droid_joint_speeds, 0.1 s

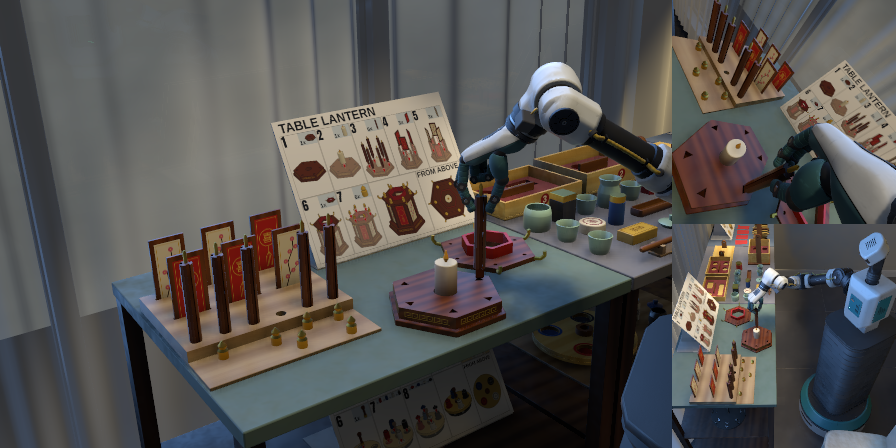R joints 18 55 124 49 -88 27, 470 -374 171, 2 0 -100, 100 2 2, 14, tips 15 33 125, 24 61 125, 6 62 125, -10 41 61, -22 40 55. Torso joints 332. Base. Camera 77 799 611, 47 -81 -36, -87 -48 -5

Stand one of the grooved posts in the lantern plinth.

[-0.07, 0.03, 0.00, 0.00, 0.07, 0.01, 1.00, 0.000, 0.000, 0.000, 0.000, 0.000, 0.000, 0.000, 0.000, 0.000, 0.000, 0.000, 0.000, 0.000, 0.000, 0.000, 0.000, 0.000, 0.000, 0.00]
